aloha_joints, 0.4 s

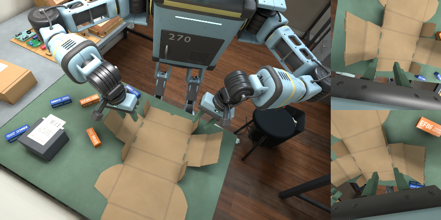R joints 104 50 -83 106 -81 82 -111, 464 -194 173, -8 28 -96, -26 -93 -25, 40. L joints 102 35 -82 113 84 -79 64, 445 68 174, 7 -28 -96, -25 -93 25, 40. Torso joints 451. Base. Camera 839 -95 777, -58 4 -82, -10 99 12
[1.782, 0.610, -1.431, 1.977, 1.461, -1.375, 1.109, 0.37, 1.811, 0.878, -1.451, 1.858, -1.421, 1.426, -1.932, 0.36, 0.451, 0.000, 0.000, 0.000]

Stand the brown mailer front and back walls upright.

[1.801, 0.603, -1.598, 2.343, 1.050, -1.508, 1.503, 0.37, 1.831, 0.568, -1.529, 1.261, -1.325, 1.728, -2.184, 0.36, 0.452, 0.000, 0.000, 0.000]
